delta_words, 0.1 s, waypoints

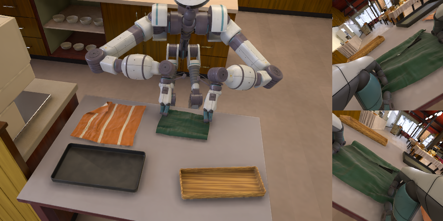R 17 998 1075, 0 100 -5, -19 -5 -98, 9, tips 24 36 133, 27 75 135, 9 54 93. L 240 998 1027, -1 100 -5, 20 6 98, 9, tips 24 -35 133, 27 -76 135, 9 -54 93. Base. Camera 997, 1 67 74, 100 -2 0

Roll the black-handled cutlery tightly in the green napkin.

R left 1 down 3 near 2 tipaway 0 close 7t500504501i500494501m500500500 L down 3 near 2 tipaway 0 close 7t500496500i500506500m500500500 B500500500
